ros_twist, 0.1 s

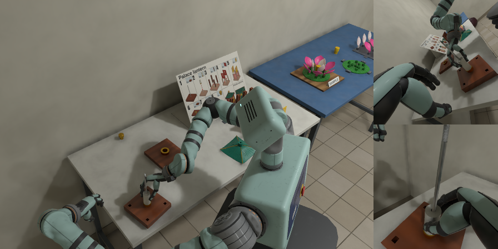R 467 87 82, 2 60 -80, 100 -6 -2, 21, tips 12 25 105, 19 58 106, 3 59 105. L 544 283 179, 2 -34 -94, -6 94 -34, 40, tips 13 -13 104, 18 -65 105, 4 -66 105. Base. Camera -27 749 1167, 34 -68 -66, -89 -46 2

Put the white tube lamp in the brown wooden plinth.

right_twist: {linear: {x: 0.002, y: 0.001, z: -0.005}, angular: {x: 0.00, y: 0.00, z: 0.00}}
right_gripper: {position: 0.006}
right_thumb: {thumb_x: 0.000, thumb_y: 0.000, thumb_z: 0.000}
right_index: {index_x: 0.000, index_y: 0.000, index_z: 0.000}
right_middle: {middle_x: 0.000, middle_y: 0.000, middle_z: 0.000}
left_twist: {linear: {x: 0.000, y: 0.000, z: 0.000}, angular: {x: 0.00, y: 0.00, z: 0.00}}
left_gripper: {position: 0.040}
left_thumb: {thumb_x: 0.000, thumb_y: 0.000, thumb_z: 0.000}
left_index: {index_x: 0.000, index_y: 0.000, index_z: 0.000}
left_middle: {middle_x: 0.000, middle_y: 0.000, middle_z: 0.000}
cmd_vel: {linear: {x: 0.000, y: 0.000}, angular: {z: 0.00}}
